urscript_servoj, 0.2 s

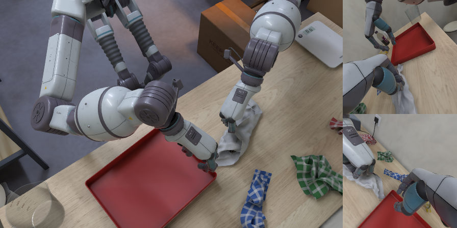R joints 101 40 -37 98 60 -91 16, 844 -224 980, 0 1 -100, 93 38 0, 27, tips 22 34 153, 30 81 154, 6 82 154. L joints 123 32 -79 96 85 -62 -4, 800 -45 923, 9 3 -100, -41 91 -1, 0, tips 19 -50 154, 30 -58 154, 4 -59 154. Torso joints 278. Base. Camera 1067 -472 1790, -41 29 -87, 58 81 0
servoj([1.7562, 0.7033, -0.6378, 1.7046, 1.0481, -1.5892, 0.2807]) # right
rq_move(198) # right
set_thumb([0.022, 0.034, 0.153]) # right
set_index([0.030, 0.081, 0.154]) # right
set_middle([0.006, 0.082, 0.154]) # right
servoj([2.1509, 0.5562, -1.3713, 1.6675, 1.4833, -1.0905, -0.0619]) # left
rq_move(255) # left
set_thumb([0.019, -0.050, 0.154]) # left
set_index([0.030, -0.058, 0.154]) # left
set_middle([0.004, -0.059, 0.154]) # left
set_torso([0.278])
set_base([0.000, 0.000, 0.0000])

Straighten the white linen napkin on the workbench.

rq_move(197) # right
set_thumb([0.021, 0.034, 0.153]) # right
servoj([2.1537, 0.5544, -1.3744, 1.6687, 1.4769, -1.0939, -0.0597]) # left
set_thumb([0.026, -0.085, 0.138]) # left
set_index([0.029, -0.038, 0.144]) # left
set_middle([0.007, -0.049, 0.148]) # left
